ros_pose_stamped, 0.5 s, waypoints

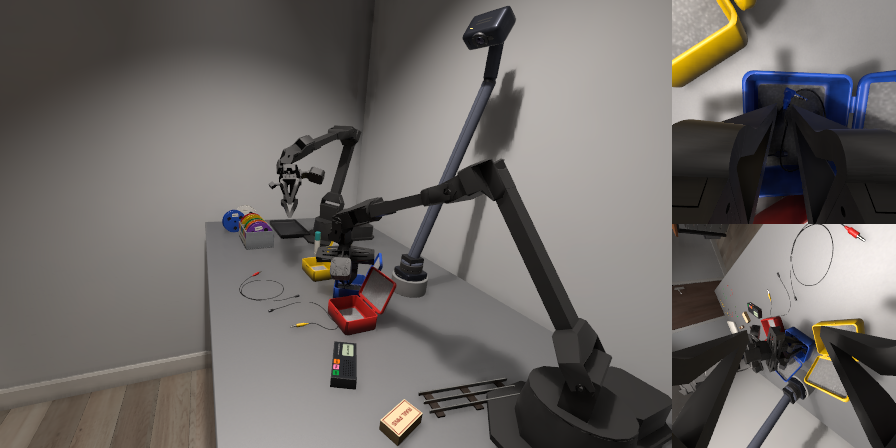R 298 -209 199, 12 73 -67, -19 -64 -74, 66. L 178 -43 26, -21 -21 -95, -85 51 8, 13. Camera 532 647 408, -39 -88 -27, -92 39 7
right_pose: {position: {x: 0.2982, y: -0.2093, z: 0.1988}, orientation: {x: -0.906, y: 0.110, z: -0.016, w: 0.407}}
right_gripper: {position: 0.0660}
left_pose: {position: {x: 0.1782, y: -0.0431, z: 0.0257}, orientation: {x: 0.491, y: -0.858, z: 0.036, w: 0.146}}
left_gripper: {position: 0.0130}

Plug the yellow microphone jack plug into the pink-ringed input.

right_pose: {position: {x: 0.2979, y: -0.2093, z: 0.1987}, orientation: {x: -0.906, y: 0.110, z: -0.016, w: 0.407}}
left_pose: {position: {x: 0.1803, y: -0.0363, z: 0.0515}, orientation: {x: 0.458, y: -0.878, z: 0.028, w: 0.134}}
